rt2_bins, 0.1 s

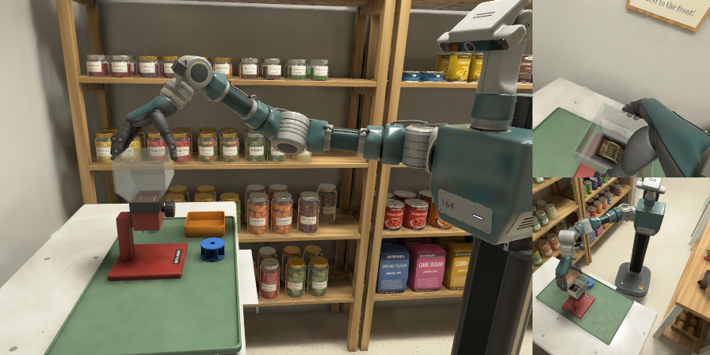R 726 -289 271, 10 34 -94, 96 -27 0, 96, tips 15 -16 121, 21 107 124, 4 106 125, -12 107 121, -28 106 101. Base. Camera 776 532 470, -36 -88 -30, -93 38 2

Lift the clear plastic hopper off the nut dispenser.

0 128 128 128 128 128 128 12 128 128 128 128 128 128 128 126 128 128 126 128 128 128 128 128 128 128
